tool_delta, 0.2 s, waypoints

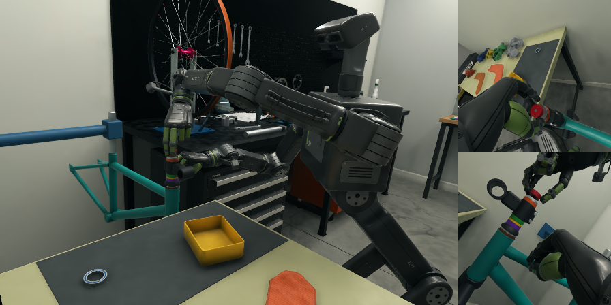R -157 397 983, -61 70 -38, -60 -72 -36, 0, tips 15 42 124, 22 51 126, 4 50 125, -12 51 122, -28 53 109. L -153 267 895, -2 100 -1, 1 1 100, 31, tips 14 -24 124, 24 -71 126, 6 -69 125, -10 -43 57, -22 -42 52. Base. Camera 414, 2 28 96, 100 -6 0

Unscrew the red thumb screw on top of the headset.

R500500500t501503500i500497499m500499500r500500500l500501500 L499501500500499502502t500501500i500500500m501498500r500502505l501503505 B500500500
